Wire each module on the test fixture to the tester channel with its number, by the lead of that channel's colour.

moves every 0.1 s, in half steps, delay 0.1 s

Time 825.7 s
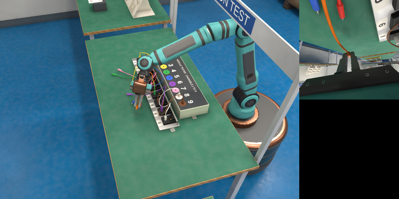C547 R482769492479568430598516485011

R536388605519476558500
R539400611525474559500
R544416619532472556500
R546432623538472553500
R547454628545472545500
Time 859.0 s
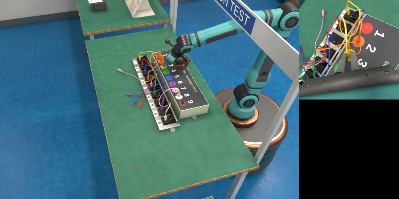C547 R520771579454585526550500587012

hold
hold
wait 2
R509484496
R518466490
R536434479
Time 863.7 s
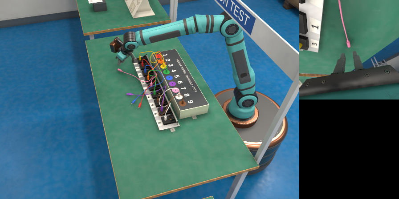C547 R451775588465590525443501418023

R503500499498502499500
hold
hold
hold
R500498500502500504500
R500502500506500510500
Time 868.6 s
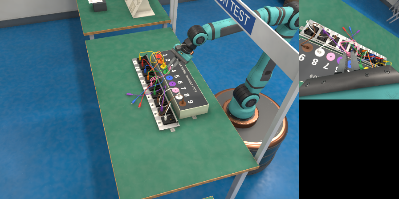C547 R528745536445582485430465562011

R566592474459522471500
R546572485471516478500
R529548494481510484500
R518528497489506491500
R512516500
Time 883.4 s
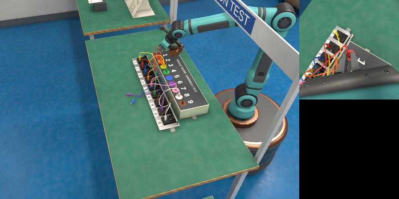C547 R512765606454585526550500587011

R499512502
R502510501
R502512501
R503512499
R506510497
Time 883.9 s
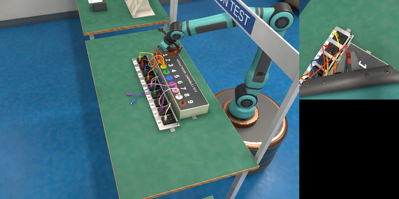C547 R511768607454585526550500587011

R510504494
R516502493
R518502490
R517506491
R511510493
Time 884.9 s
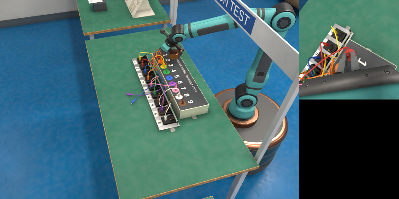C547 R513770605453584527550500587011

hold
R503502499
R503494499
hold
hold
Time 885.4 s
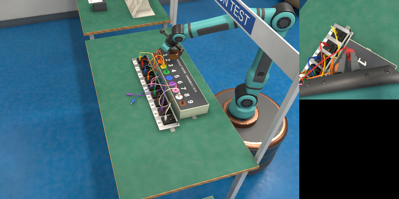C547 R513770605453584526550500587011

hold
R503494499500500500512
hold
hold
hold
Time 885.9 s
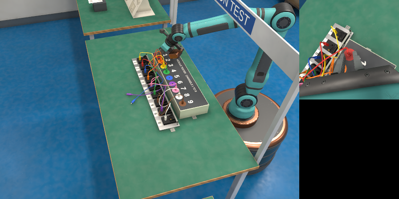C547 R513770605454585526550500587023

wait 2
R509484496
R518466490
R536436479
R548408470
R550392460498506503500
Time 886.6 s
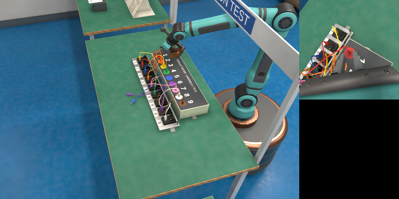C547 R515766604454585526550500587023

R540388452495516509500
R510402443492532518500
R482418436487546525500
R459436432483554532500
R446450431480556537500
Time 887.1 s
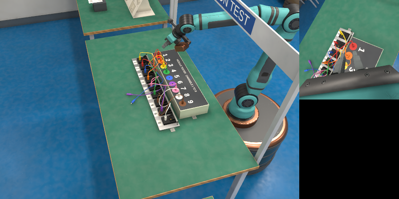C547 R520746594451582530561508579023

R440460432478558541500
R438468433477556542500
R435474433475556543500
R432480434473554545500
R432486434473552545500
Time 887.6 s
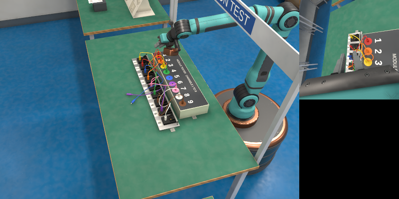C547 R508738581445573540581536547023

R432494434472552546500
R434502435471550545500
R433508437468550546500
R433518437465548547500
R435526436464548546500
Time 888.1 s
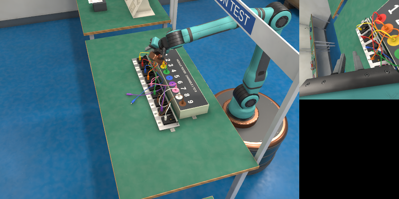C547 R494737568440564548575566507023

R437534437460546544500
R440538437456546539500
R445544440453546533500
R451546441450544526500
R457548447445544518500
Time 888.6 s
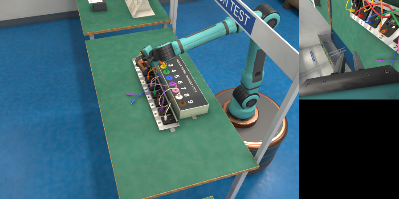C547 R481744555438560551549580465023

R465550449442544512500
R472550453441544505500
R475552455440542499500
R481552458440544495500
R484552460441544490500
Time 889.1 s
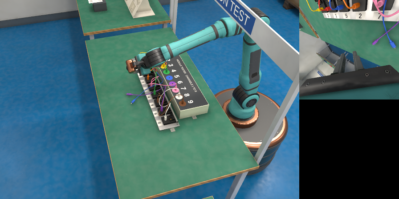C547 R474755545448574542526561425023

R488554461443546487500
R492556463444546485500
R494558464446546485500
R497558466450546482500
R501552470455542482500
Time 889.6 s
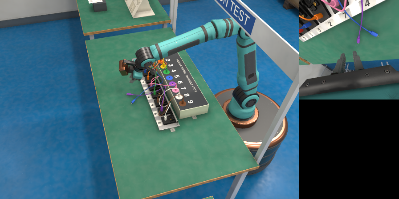C547 R471766537465591523501525403023

R503544476462536482500
R503530483472524488500
R503518490483516493500
R503510495490508497500
R504504498495506497500
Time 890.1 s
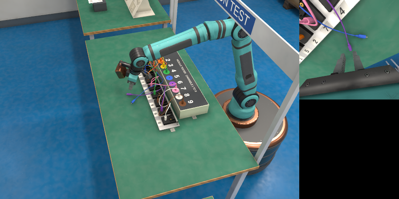C547 R471775532478597507480502402023

hold
R501500498
hold
hold
hold
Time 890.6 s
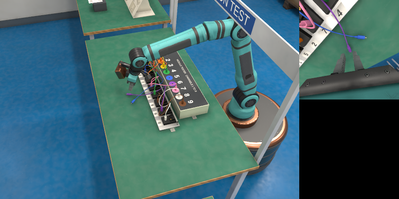C547 R471776532480598505477500403023

R502500501501500505500
R499502502502500513500
R496508502505502526500
R492516502510504538500
R489528503514506548500
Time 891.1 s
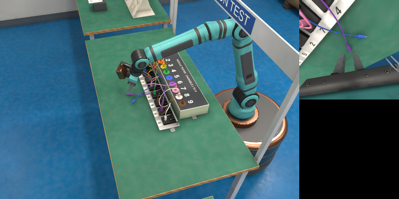C547 R470777532472596507477500403023

R486538504513506552500
R489548503511504548500
R491552499509502540500
R496548500505502526500
R499536497502500515500
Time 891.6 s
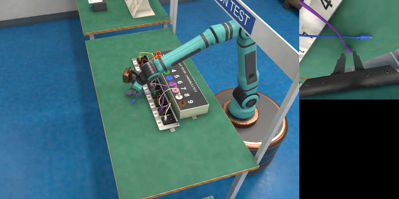C547 R468786533444582516473500404023

R501520498
R502508501501500503476
R502502501
hold
hold
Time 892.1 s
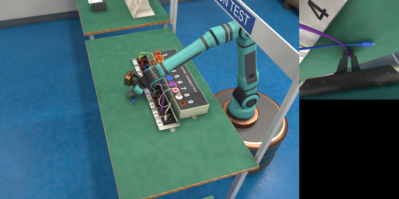C547 R468790532441579517473500404011

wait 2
R502484501
R504464500497502501500
R507428500489508503500
R514396496480514507500
R521376492467526508500
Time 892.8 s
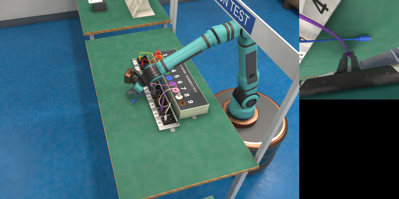C547 R468784532441579516471497404011

R529372490456534511500
R538380490447540511500
R545392494444542511500
R551404500443542510500
R556414503441542509500
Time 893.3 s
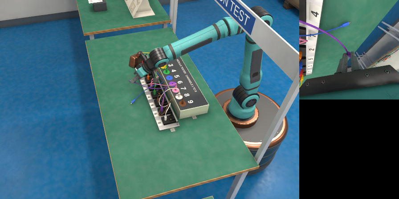C547 R475760530437578506450466420011

R562422509442542508500
R566428514441542505500
R570432516442542503500
R572440515442542500500
R577448515442542496500
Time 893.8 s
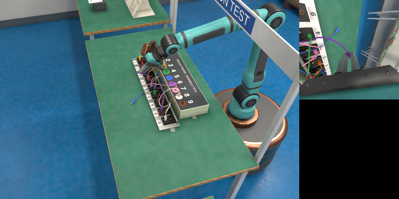C547 R487746532434575494434438458011

R579456516442542491500
R582464518443544487500
R584472519445544484500
R588480520446544477500
R590488521448542474500
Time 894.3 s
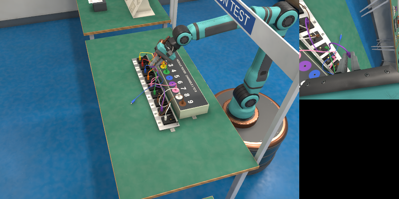C547 R503738536435575484424435506011

R590500521450542470500
R591514519452544467500
R589534518453544465500
R588552520456544465500
R587574519459544464500
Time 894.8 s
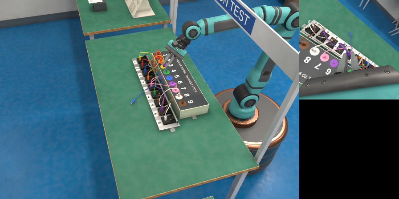C547 R520741540445580475422462549011

R581590520461544463500
R571596517467540466500
R559590514472534472500
R542568511482524480500
R526546506488514488500
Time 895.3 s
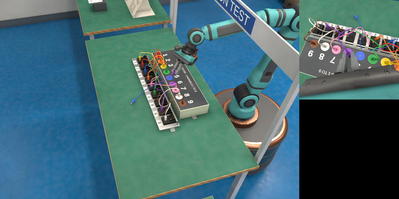C547 R535758543456584469434494575011

R516526505495508492500
R511516502496504495500
hold
hold
hold
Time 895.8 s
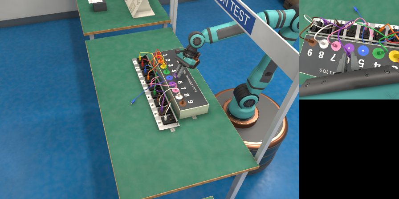C547 R538764544458585467438500578011

R502498501
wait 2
R483500485
R465502472
R458508466
R463512471
R479512481
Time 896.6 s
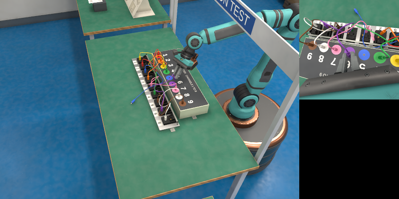C547 R533764540459585467438500578011

R491514492
R498512496
R502512501
R502512501
R502514501
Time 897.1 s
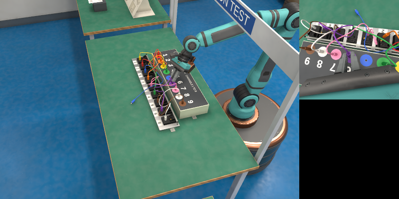C547 R530767538459585467438500578011

R505510503
R508506507
R511504509
R514504511
R514508511
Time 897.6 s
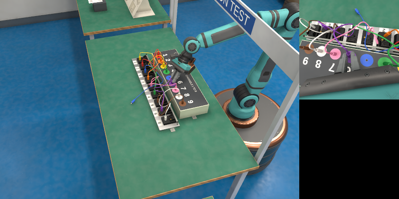C547 R531769538458584466438500578011

R511512509
R508518507
R505522503
R503522502
hold
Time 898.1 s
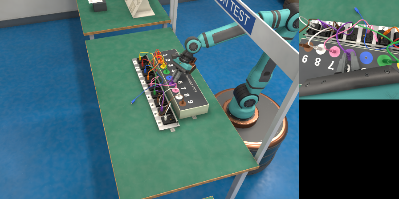C547 R532769540457584466438500578011

hold
hold
hold
R502504501
R502496501
R502494501
